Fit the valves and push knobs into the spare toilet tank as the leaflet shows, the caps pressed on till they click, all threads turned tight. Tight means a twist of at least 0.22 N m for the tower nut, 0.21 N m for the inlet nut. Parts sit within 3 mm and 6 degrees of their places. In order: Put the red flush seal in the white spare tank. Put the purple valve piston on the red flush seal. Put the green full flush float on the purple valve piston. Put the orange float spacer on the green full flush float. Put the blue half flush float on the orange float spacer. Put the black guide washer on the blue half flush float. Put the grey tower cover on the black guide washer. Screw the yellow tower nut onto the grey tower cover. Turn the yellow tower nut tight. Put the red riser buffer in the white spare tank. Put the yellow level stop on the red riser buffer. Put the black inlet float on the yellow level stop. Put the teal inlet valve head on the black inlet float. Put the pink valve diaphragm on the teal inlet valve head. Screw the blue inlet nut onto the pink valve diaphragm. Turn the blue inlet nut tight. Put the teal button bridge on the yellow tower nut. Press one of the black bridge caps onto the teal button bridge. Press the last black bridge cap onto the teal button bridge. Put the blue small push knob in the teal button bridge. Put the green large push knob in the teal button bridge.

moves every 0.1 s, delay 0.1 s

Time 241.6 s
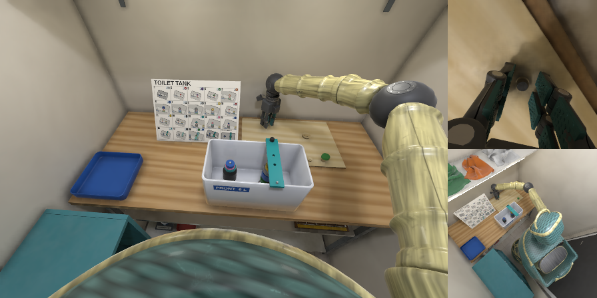C549 R560670446500600500585500552031e607569344

hold
hold
R499500500500500500476
hold
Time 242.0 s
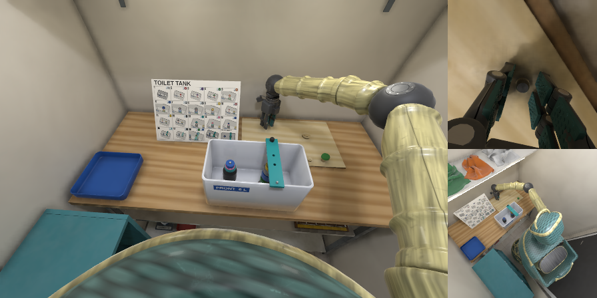C549 R560670446500600500585500552030e607569344

hold
hold
R500498500
R500488500
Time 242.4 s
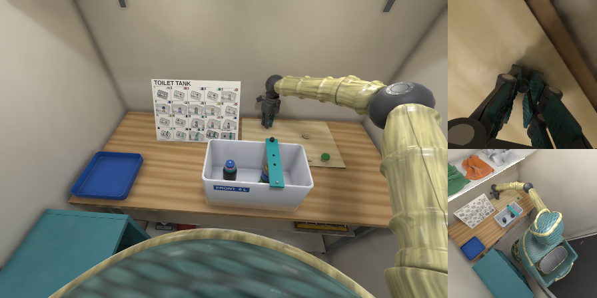C549 R560670446500600500585500552014e607570344

R500476500
R499462497500501500500
R499454492500503500500
R497452482500505501500
